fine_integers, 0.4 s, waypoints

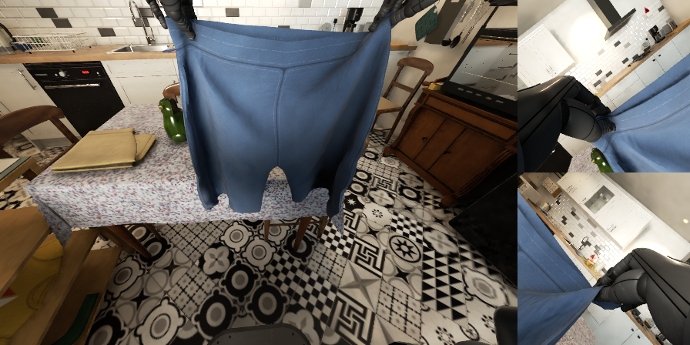R 488 -237 372, 59 27 -76, 64 42 64, 0, tips 12 38 105, 19 45 106, 2 43 107, -11 38 102, -23 40 91. L 489 70 371, 55 -15 -82, -82 8 -56, 0, tips 13 -33 104, 18 -41 105, 3 -43 106, -11 -38 102, -23 -40 92. Base. Head -5 43. Camera 135 -8 391, 73 -6 -68, -8 -100 0
48826,-23703,37164,12895,22792,7780,0,1164,3760,10497,1875,4481,10631,223,4307,10708,-1068,3828,10221,-2342,4021,9136,48867,6959,37107,-17994,20458,-7130,0,1276,-3299,10419,1800,-4143,10527,348,-4307,10643,-1054,-3824,10219,-2344,-3976,9159,0,0,0,-812,7512

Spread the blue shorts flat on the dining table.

48704,-23039,34269,12912,22791,7777,0,1889,7966,7721,1471,1782,9205,484,2801,9851,-1051,3827,10164,-2334,4018,9136,48870,7918,34313,-17984,20494,-7180,0,1845,-7102,7936,1505,-1918,9251,436,-2933,9773,-1051,-3760,10211,-2339,-3972,9159,-9,2,-1,-812,7512
